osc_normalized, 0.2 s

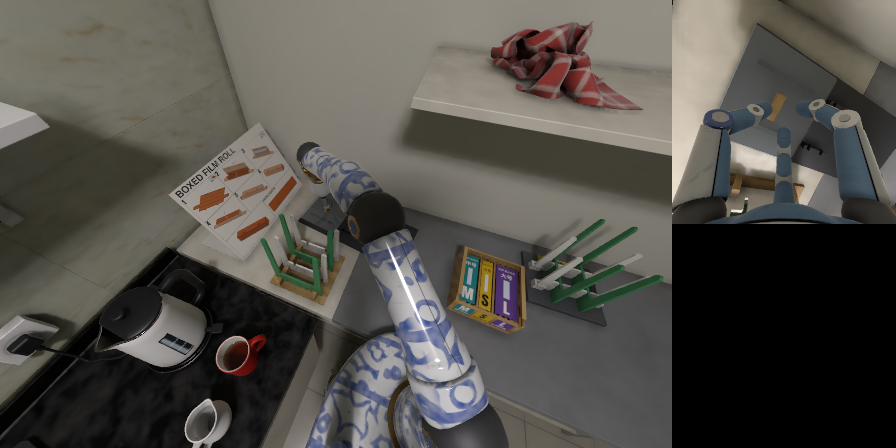R 561 449 911, 34 -4 -94, -13 -99 0, 32, tips 0 -24 146, 21 12 147, -21 12 146. Base. Camera 10 182 1525, 57 25 -78, 40 -92 0

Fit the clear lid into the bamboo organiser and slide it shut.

[0.000, 0.000, 0.000, 0.000, 0.000, 0.000, 0.55, 0.000, 0.000, 0.000, 0.000, 0.000, 0.000, 0.000, 0.000, 0.000, 0.000, 0.000, 0.000]
